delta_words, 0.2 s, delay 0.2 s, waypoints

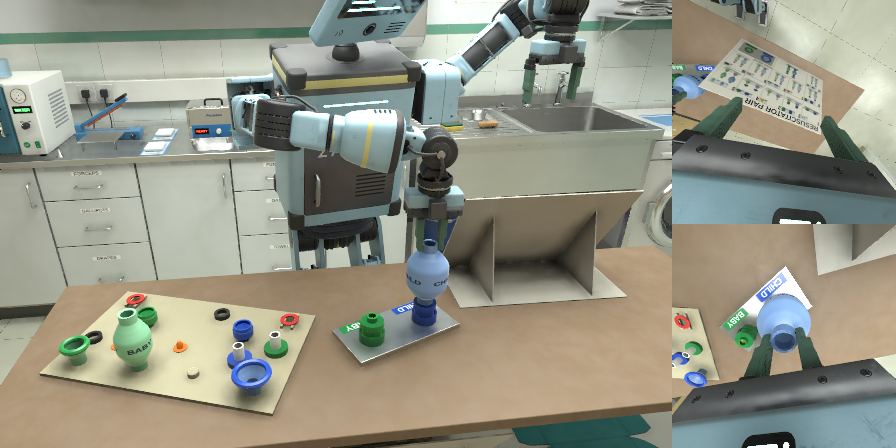R 191 494 922, 0 100 0, 100 0 7, 32. L 488 237 1160, 0 100 0, 95 0 30, 110. Base. Camera 700, 0 43 90, 100 1 0

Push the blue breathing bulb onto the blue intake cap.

R right 0 tipaway 0 close 32 L right 0 tipaway 0 B500500500
